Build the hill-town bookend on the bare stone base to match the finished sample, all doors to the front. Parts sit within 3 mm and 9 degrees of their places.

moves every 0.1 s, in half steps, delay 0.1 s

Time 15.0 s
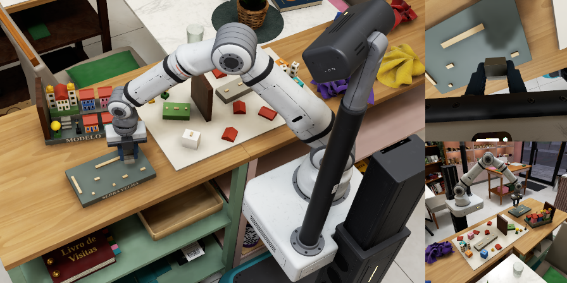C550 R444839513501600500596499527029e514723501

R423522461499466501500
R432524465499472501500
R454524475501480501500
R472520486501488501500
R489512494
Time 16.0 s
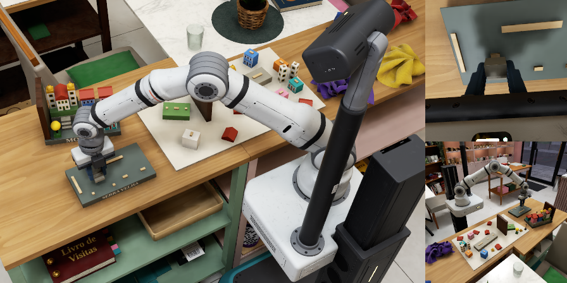C550 R426846503500600500586500552029e504736498

R500522503
R500520500
R500516500
R500512500
R500510500
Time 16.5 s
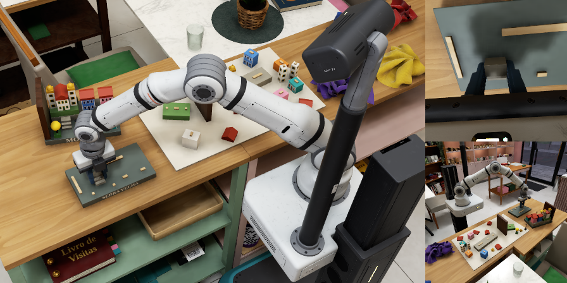C550 R426851504500600499586501552029e502739498

R501510499
hold
hold
hold
R503500500499500499540
R503500500499500499540
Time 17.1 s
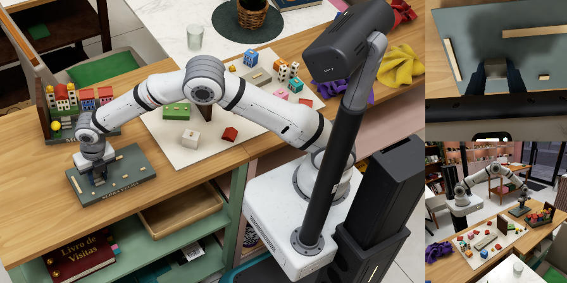C550 R426853504499600500586501552029e502740498

R503498500500500500540
R500492500500500500540
R503474503500502500500
R510456510500504500500
R527436527500510500500
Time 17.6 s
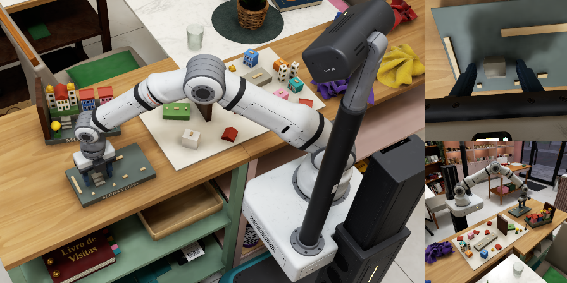C550 R427849504500600499586501551069e504736498

R545428543500516500500
R559430557500522500500
R569440564500526500500
R571450570500528500500
R574456573500528497500
